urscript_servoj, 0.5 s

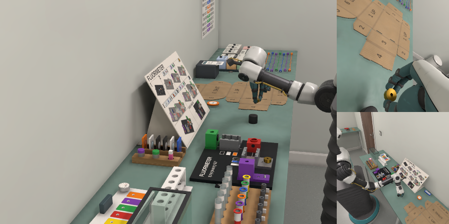R joints 26 3 81 -36 -103 79, 486 -359 80, 0 0 -100, 0 -100 0, 16, tips 15 31 124, 24 62 125, 6 63 125, -10 42 56, -22 42 51. Torso joints 428. Base. Camera 17 1394 670, 42 -84 -34, -90 -44 -3
servoj([0.4612, 0.0541, 1.4200, -0.6238, -1.8062, 1.3778])
rq_move(211)
set_thumb([0.015, 0.031, 0.124])
set_index([0.024, 0.062, 0.125])
set_middle([0.006, 0.063, 0.125])
set_ring([-0.010, 0.042, 0.056])
set_little([-0.022, 0.042, 0.051])
set_torso([0.428])
set_base([0.000, 0.000, 0.0000])

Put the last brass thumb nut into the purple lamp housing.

servoj([0.4637, 0.0508, 1.4172, -0.6272, -1.8058, 1.3786])
rq_move(251)
set_thumb([0.017, 0.049, 0.118])
set_index([0.022, 0.054, 0.122])
set_middle([0.005, 0.054, 0.121])
set_ring([-0.011, 0.042, 0.056])
set_little([-0.021, 0.041, 0.052])
set_base([-0.001, 0.001, 0.0001])
